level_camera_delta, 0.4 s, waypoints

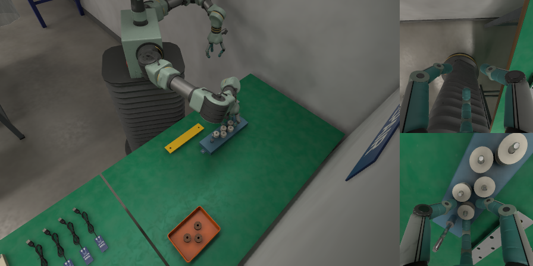R 210 937 751, 14 98 -15, -68 21 71, 42, tips 0 -29 146, 25 14 146, -25 15 146. L 125 838 1235, 0 100 0, 95 0 -31, 61, tips 0 38 146, 33 -19 146, -33 -19 147. Base. Camera 1787, 4 81 59, 100 -4 0

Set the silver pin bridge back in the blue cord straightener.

R500404501505500504503t500499501i501501500m499501501 L500500500500500500501t500501500i501500500m500499500 B500500500
